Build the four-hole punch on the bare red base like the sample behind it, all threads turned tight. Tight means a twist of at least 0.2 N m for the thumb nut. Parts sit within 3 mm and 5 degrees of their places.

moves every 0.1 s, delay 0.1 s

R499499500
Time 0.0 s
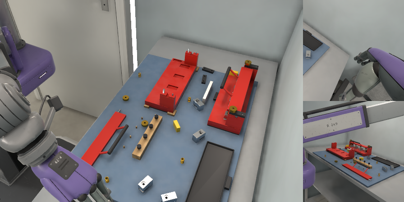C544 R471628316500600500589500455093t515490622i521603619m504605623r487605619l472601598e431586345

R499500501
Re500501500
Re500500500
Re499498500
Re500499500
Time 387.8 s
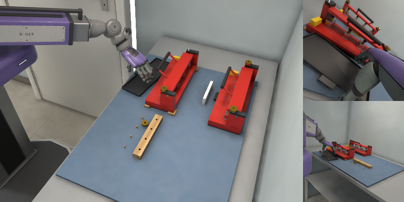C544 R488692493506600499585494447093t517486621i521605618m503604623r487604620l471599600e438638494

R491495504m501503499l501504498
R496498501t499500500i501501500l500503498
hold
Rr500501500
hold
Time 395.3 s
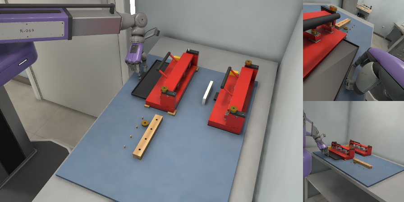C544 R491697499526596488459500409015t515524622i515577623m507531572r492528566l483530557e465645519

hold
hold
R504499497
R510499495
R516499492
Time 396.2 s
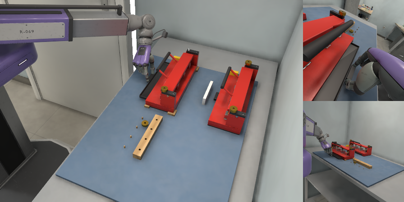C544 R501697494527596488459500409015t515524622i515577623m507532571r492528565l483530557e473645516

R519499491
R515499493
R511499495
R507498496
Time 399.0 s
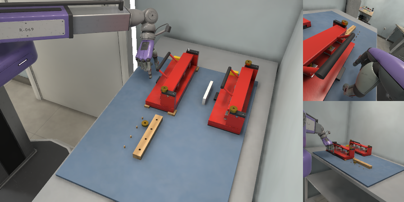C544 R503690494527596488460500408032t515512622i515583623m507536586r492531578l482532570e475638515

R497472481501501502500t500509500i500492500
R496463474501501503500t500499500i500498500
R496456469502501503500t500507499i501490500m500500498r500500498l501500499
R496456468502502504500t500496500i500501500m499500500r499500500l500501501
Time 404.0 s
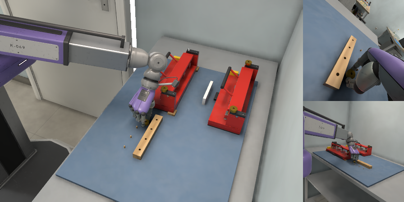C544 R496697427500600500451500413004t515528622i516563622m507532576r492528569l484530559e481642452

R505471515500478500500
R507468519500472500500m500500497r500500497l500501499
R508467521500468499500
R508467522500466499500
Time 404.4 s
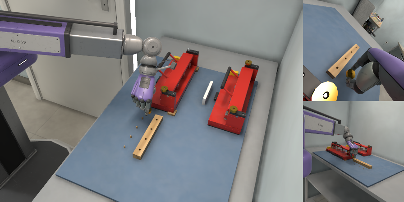C544 R498686434499600500482500402004t515528622i516563622m507531572r492528566l483531557e476633458

R508467522500466499500m500501498r500500497
R508467522500467499500
R508469521501467499500
R508472521501467500500
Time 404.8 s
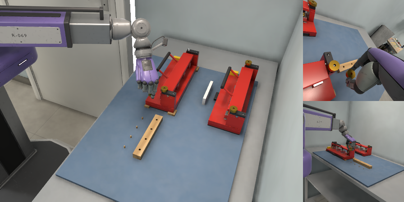C544 R502673443500600500529500404004t515528622i516563622m507532570r492528564l483531556e466622465

R508479522500467500500
R509486523500466499500
R508492522501466499500
R508495521501467499500
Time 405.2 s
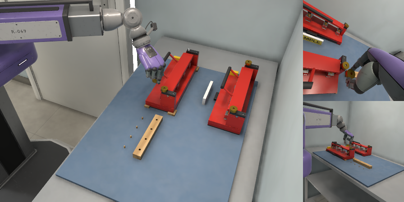C544 R506665452499600500569500428004t515528622i516563622m507532570r492528564l483531556e460615466

R508496521501467500500
R509497521501467500500
R509497522501466499500
R508498522502466499500
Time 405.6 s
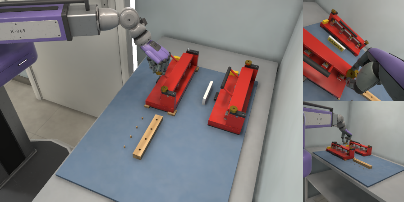C544 R509664461499600499595501468004t515528622i516563622m507532570r492528564l483531556e457613464

R508497522502466500500
R509497521501467500500
R509497521501467500500
R509497522501466500500
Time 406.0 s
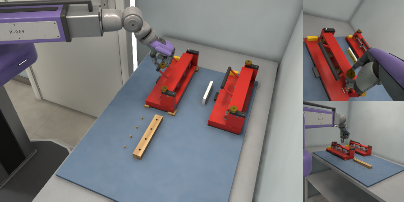C544 R513663471500600499599500515004t515528622i516563622m507532570r492528564l483531556e460613461

R509497522501466500500
R508497521501466500500
R508497521502467501500
R508497520502469501500
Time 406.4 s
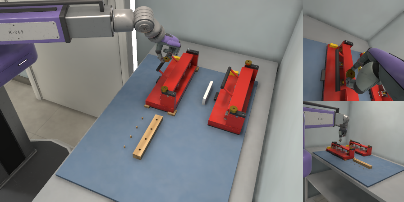C544 R517662480500600499581501559004t515528622i516563622m507532570r492528564l483531556e470612459

R507497517501474501500
R504498511501482500500
R501498506501490500500
R500499502
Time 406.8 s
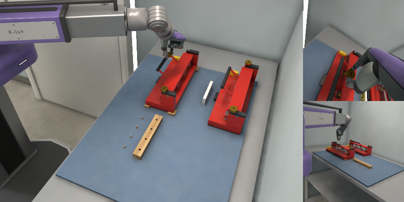C544 R519661486500600500558500581004t515528622i516563622m507532570r492528564l483531556e480611459

R499499500501499501500
hold
hold
hold
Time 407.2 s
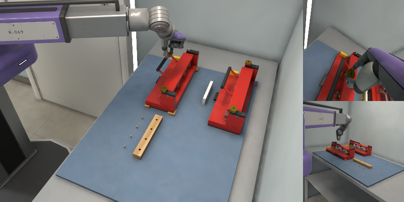C544 R519661486499600500556500583004t515528622i516563622m507532570r492528564l483531556e482611459

hold
B501504500
B504515500
R500499501 B508531500
B511544500
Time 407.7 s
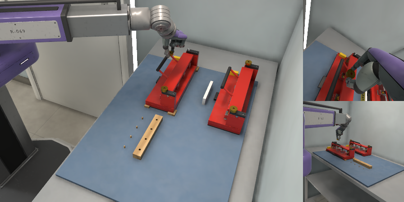C544 R522661489499600501557500582004t515528622i516563622m507532570r492528564l483531556e484611461

B513552500
B513551500
B512544500
B508532500
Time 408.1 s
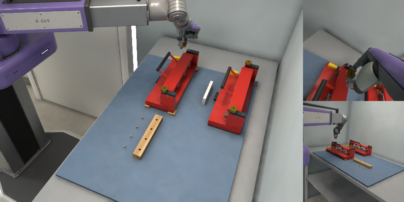C544 R535661504499600500557500582004t515528622i516563622m507532570r492528564l483531556e497611477

B504516500
hold
hold
hold
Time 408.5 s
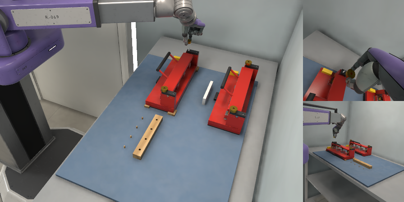C544 R540661510499600500557500583004t515528622i516563622m507532570r492528564l483531556e503611483

hold
hold
hold
hold
R500501502500497500500
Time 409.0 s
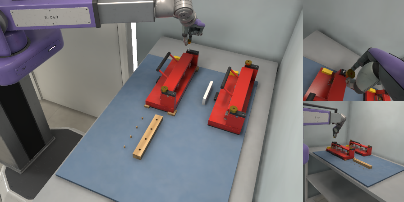C544 R541661510499600500557500583004t515528622i516563622m507532570r492528564l483531556e503611483

R501504504500493500500
R503508508500486500500
R504511510500481500500
R504513511500481500500
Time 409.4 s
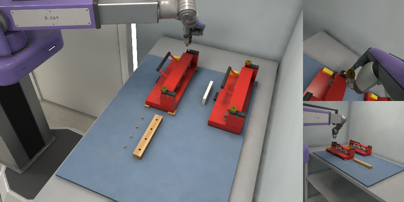C544 R542664513499600500545500589004t515528622i516563622m507532570r492528564l483531556e507613484

R503513509500484500500
R501510506501489500500
R500506503
hold
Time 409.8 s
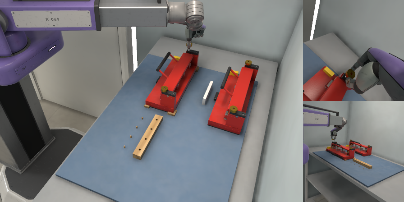C544 R543669516499600500526500597004t515528622i516563622m507532570r492528564l483531556e514618486

R499500500500500500500
R499499499
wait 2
R500501499
R500504499501500499500
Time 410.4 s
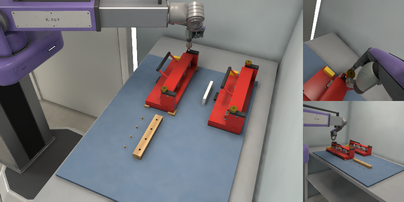C544 R543670516499600500526500597004t515528622i516563622m507532570r492528564l483531556e515618486

R500507499
R499507499
R499504500
hold
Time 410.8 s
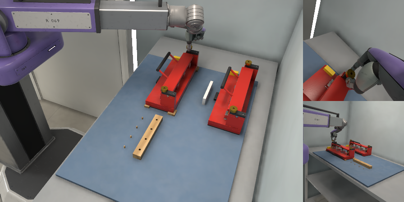C544 R544672516500600501526499597004t515528622i516563622m507532570r492528564l483531556e515621486

hold
R499500499500523500500
R499500498500546501500t502512497
R498499498500558500500
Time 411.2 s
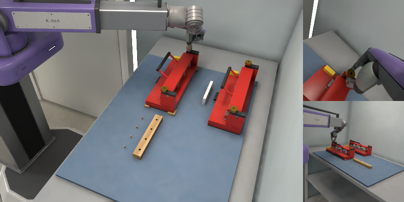C544 R544673516499600501528499596004t515528622i516563622m507532570r492528564l483531556e512621486

R499500498499559500500
R498500498499560500500
R498500499499560500500
R498500499499559499500
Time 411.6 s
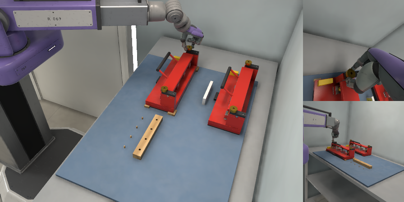C544 R543673516498600501593501537004t515529622i516564622m507532570r492528564l483531556e495621497

R498499499499559499500
R498500499499560500500
R498500499498560500500
R498500499498560500500
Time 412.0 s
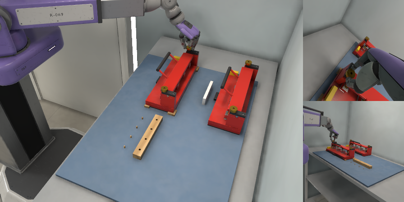C544 R543673515499600502590502457004t515529622i516564622m507532570r492528564l483531556e493621515

R498500499498560501500
R499500500499560501500
R499500500499560502500
R498500500499559502500
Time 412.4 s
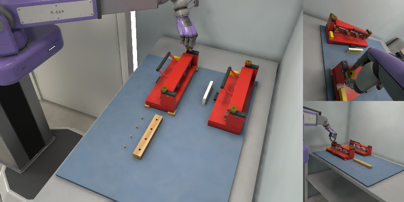C544 R543673515501600501528501404004t515528622i516563622m507532570r492528564l483531556e507621531

R499499500499556502500
R499499500499537501500
R499499500500515501500
R499499499500503501500
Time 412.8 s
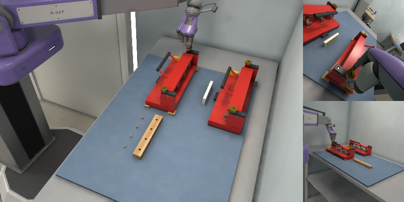C544 R542673516501600500459500409004t514528622i516563622m507532570r492528564l483531556e526621534

hold
hold
Rt502506499i500494499r500500499
R499500499500496500500t501500500i500499500r500501500
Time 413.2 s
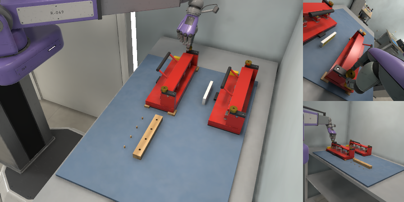C544 R542673516500600500456500410004t515528622i516563622m507532570r492528564l483531556e527621533

R499500500500477500500t500499500i500501500r499500500
R499500500501456500500r500500499
R498499500501445499500t500499500i501501500r500500499
R498498499500442499500
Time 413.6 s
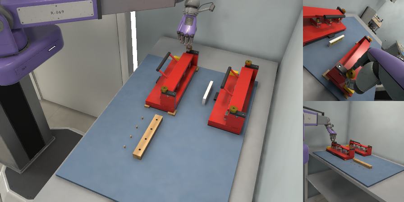C544 R543673516499600501485501401007t515526622i516565623m507532570r492528565l483531557e520621534

R499498500500442499500t500496500i501503500
R499498500500441499500t500497500
R499498500501441498500i500503500
R499498500501441498500i499501500
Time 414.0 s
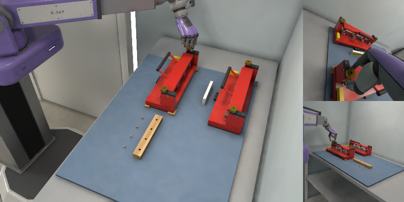C544 R542673516498600501561501421011t515523622i517568623m507532570r492528564l483531557e500621526

R499498499501442498500
R499499499501443499500t500499500m500500502r500500501l500500501
R500499499501442499500
R500498499501441499500
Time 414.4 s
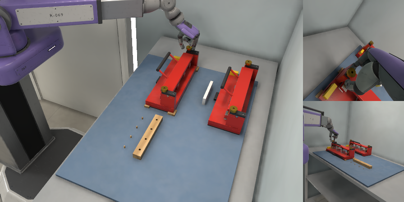C544 R542673516498600500600502490013t515523622i516570623m507532570r492528565l483531557e491621508

R500498498502442499500l500500501
R501498499502443499500
R501498499502442499500
R501497500502445499500i500498500
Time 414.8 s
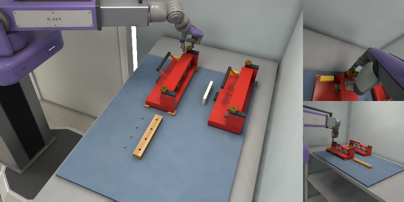C544 R543673516499600499575501566014t515522622i516570623m507532572r492528566l482531558e499621492

R500497499502464500500i500499500m500501503r500500502l500500502
Ri500501500r500500505l500500505
R499499499501497501500i499503500m500502510r499502509l500501509
Rm500502507l500500505
